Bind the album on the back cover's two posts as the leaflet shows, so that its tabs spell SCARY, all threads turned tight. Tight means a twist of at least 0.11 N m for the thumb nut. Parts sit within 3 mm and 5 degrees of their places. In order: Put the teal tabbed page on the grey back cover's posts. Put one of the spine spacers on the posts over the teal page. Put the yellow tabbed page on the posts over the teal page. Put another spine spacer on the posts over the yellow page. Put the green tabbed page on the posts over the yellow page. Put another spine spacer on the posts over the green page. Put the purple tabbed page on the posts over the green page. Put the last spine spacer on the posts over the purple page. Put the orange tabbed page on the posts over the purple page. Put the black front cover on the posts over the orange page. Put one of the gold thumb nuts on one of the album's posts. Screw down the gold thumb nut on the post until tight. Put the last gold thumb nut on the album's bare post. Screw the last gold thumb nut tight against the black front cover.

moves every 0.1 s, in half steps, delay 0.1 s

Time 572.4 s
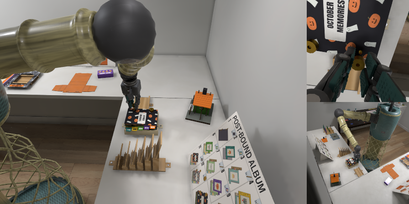C539 R477666447504598518403500522021e488539341

R498500491
R496500493
R496502493
R498504494502500499500
R500506497
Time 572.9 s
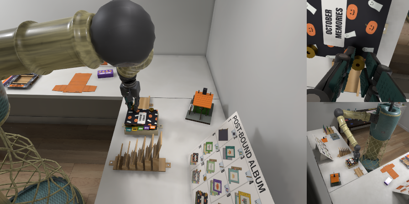C539 R476666445505598518403500522021e488539339

R500508500e502512496
R498508501e502510499
R498506501
R498504501
R498504501
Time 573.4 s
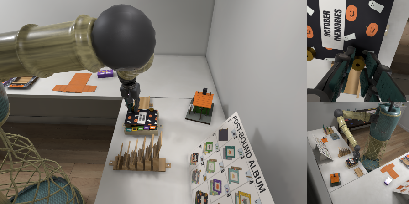C539 R476668445505598519403500522021e488541339

R500504500
R500504500
R498504501
R498500501
hold
hold
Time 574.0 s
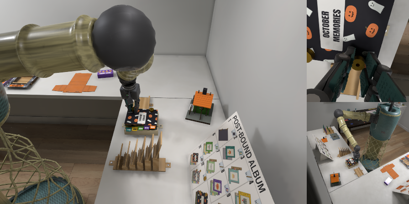C539 R476669445505598519403500522021e488541339

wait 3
R498500501500500500510
hold
hold
R501498502
R501498502498500501500
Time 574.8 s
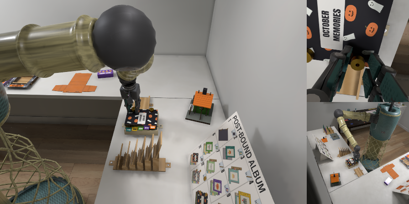C539 R476669445505598519403500522031e488541339

R500500503490500504500
R498502504477500504500
R500502506474500504500
R500502506480500504500
R498500501487500503500
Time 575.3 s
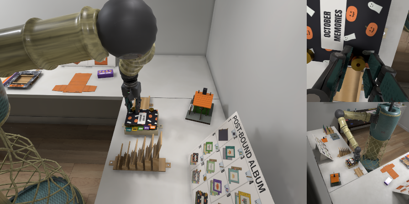C539 R476669446501600504403500522031e489538350

hold
hold
R498500501
hold
hold
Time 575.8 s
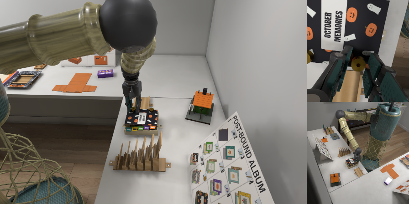C539 R476670446500600500403500522031e489538352

R500500500500542500488
R500500500500584500500
R497500500500602500500
R497500500500604500496
R498500501500604500500e500502497
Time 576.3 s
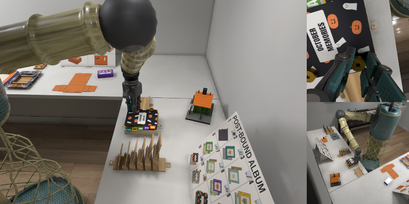C539 R476670446500600501432500573021e489537352

R498500501500604500500
R498500501500604500500
R498500501500604500500e502504496
R498500501500604500500
R498500501500604500500
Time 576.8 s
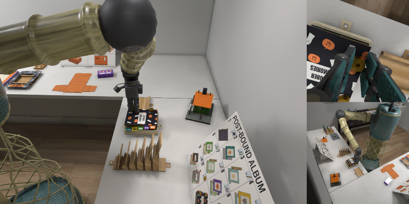C539 R476670446500600501521499598021e489538352

R498500501500604500500
R498500501500606500500e500504497
R498500501500604500500
R500500503500604500500
R500500503500604500500
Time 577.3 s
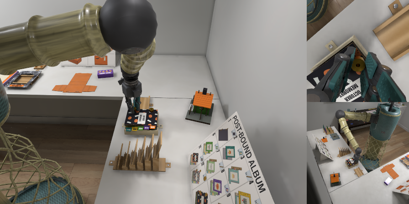C539 R476670446500600501592499538021e489538352

R500500503500604500500e502506496
R500500503500604500500
R500500500500604500500
R500500500502604499500
R501500502502604499500
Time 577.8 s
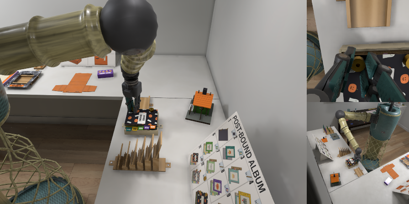C539 R476670446500600501584500445021e489539351

R501500502500604500500
R501500502500604500500e500506497
R501500502500604500500
R500500500500604500500
R500500500500604500500
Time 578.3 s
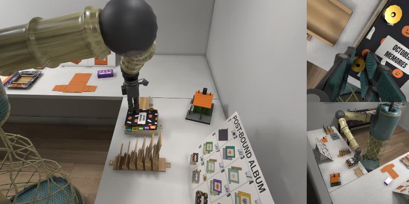C539 R476670446500600501503501400021e489539351

R500500500499604498500
R500500500500606500500e500504500
R500500500500566500500
R500500500500484500500
R500500500500422500510e500500503
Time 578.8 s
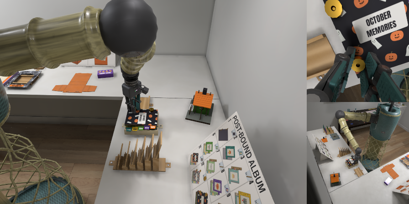C539 R476670446500600501434501425021e489539351

R500500500500398500507
R500500500500396500500e500500500
R498498501499396498500
R498498501499396498500
R498498501500396500500e500500500
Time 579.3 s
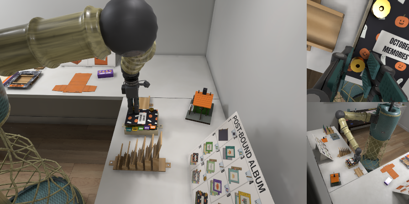C539 R476670446501600501521501402028e489539352

R500500500500396500500
R499500498500396500500
R500500500500396500500
R498500501500396500500
R498498501500396500500e500502497
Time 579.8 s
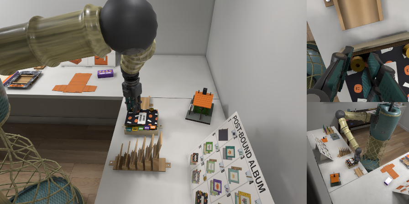C539 R476670446501600501592500462028e489538352

R498498501500396500500
R500500500500396500500
R500500500500396500500
R498498501500396500500
R498498501500396500500
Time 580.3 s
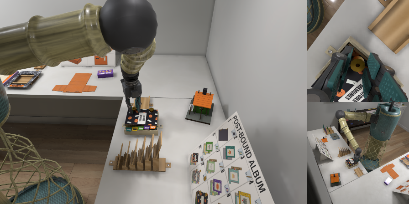C539 R476670446501600501584499554028e489538352

R498498501500396500500e502506499
R498500501500396500500
R500500500500396500500
R499500498500394500500
R498498501500396500500
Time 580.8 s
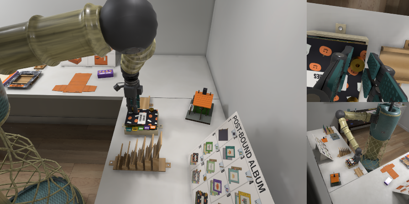C539 R476670446500600501503499600028e489538352

R498500501500396500500
R498500501500396500500
R498500501500396500500e500504500
R498498501500396500500
R498498501500400500500
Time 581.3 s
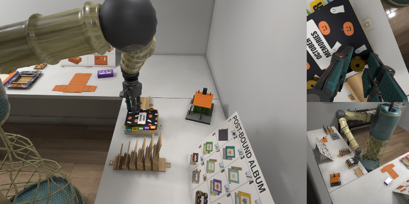C539 R476670446500600501419500559028e489538352

R498498501500432500500
R498500501500470500500
hold
hold
R500498500499544498490
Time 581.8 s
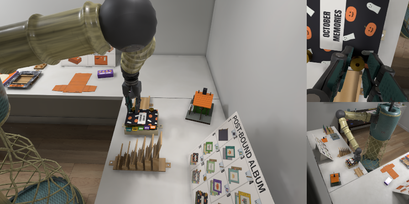C539 R476670446500600501402500522028e489537353

R500498500499588498500
R500498500500604500500e500504494
R500498500500604500500
R499498498500604500500
R498498501500604500496
